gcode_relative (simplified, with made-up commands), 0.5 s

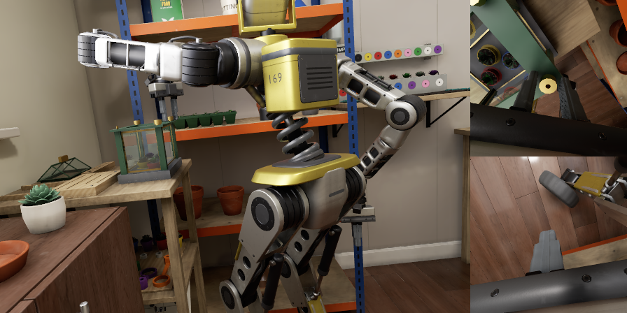R -24 -270 528, -9 11 -99, 64 77 3, 0. L 432 140 1008, 0 0 -100, 11 -99 0, 31. Base. Camera -625 618 1033, 81 -57 -17, -59 -80 -10

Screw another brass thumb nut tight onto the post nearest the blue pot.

T1 G91 G1 X0.0 Y0.0 Z0.0 A0.0 B0.0 C0.0 S0.3
T2 G91 G1 X-0.1 Y0.1 Z-0.3 A0.1 B0.0 C57.7 S30.8
